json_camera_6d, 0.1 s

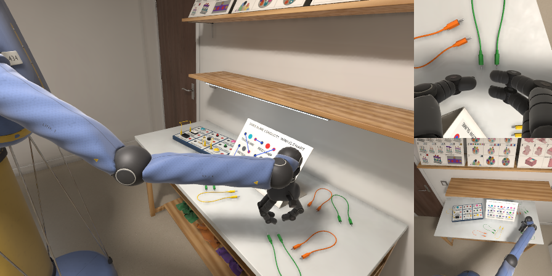R 267 304 821, 1 90 43, -100 1 0, 21, tips 0 -23 158, 15 21 160, -15 21 160. Base. Camera 691, 1 -91 -42
{"arm": {"position": [0.267, 0.304, 0.821], "rotation": [0.002, 0.429, -0.903, -1.000, 0.006, 0.001], "gripper": 0.021, "thumb": [0.000, -0.023, 0.158], "index": [0.015, 0.021, 0.160], "middle": [-0.015, 0.021, 0.160]}, "base": [0.000, 0.000, 0.000]}

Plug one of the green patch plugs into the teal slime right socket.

{"arm": {"position": [0.275, 0.315, 0.817], "rotation": [0.086, 0.424, -0.902, -0.996, 0.027, -0.083], "gripper": 0.021, "thumb": [0.000, -0.023, 0.158], "index": [0.015, 0.021, 0.160], "middle": [-0.015, 0.021, 0.160]}, "base": [0.000, 0.000, 0.000]}
